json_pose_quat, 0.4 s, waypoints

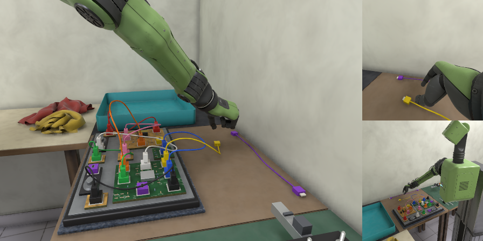R 333 -680 95, 52 8 -85, 23 -97 5, 16, tips 15 25 125, 15 68 125, 7 44 74, -10 40 66. Base. Camera -405 -666 359, 94 15 -32, 15 -99 -1
{"arm": {"position": [0.333, -0.680, 0.095], "rotation": [0.010, -0.954, -0.118, -0.275], "gripper": 0.016, "thumb": [0.015, 0.025, 0.125], "index": [0.015, 0.068, 0.125], "middle": [0.007, 0.044, 0.074], "ring": [-0.010, 0.040, 0.066]}, "base": [0.000, 0.000, 0.000]}

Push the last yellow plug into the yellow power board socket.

{"arm": {"position": [0.332, -0.679, 0.068], "rotation": [0.062, -0.912, -0.128, -0.384], "gripper": 0.015, "middle": [0.007, 0.044, 0.075], "ring": [-0.010, 0.041, 0.065]}}
